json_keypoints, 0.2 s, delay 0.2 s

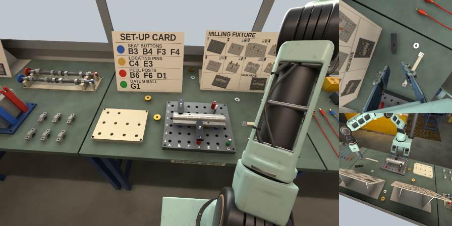R 566 -308 128, 0 0 -100, -78 -63 0, 40. Base. Camera -4 139 625, 63 4 -77, 6 -100 0
{"arm": {"points": [565.5, -308.4, 247.6, 588.9, -289.2, 127.7, 542.4, -326.9, 127.5]}, "base": [0.0, 0.0, 0.000]}

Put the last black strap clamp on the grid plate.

{"arm": {"points": [599.9, -366.0, 199.6, 627.2, -352.9, 79.7, 574.6, -381.3, 79.5]}, "base": [-0.1, -0.1, 0.000]}
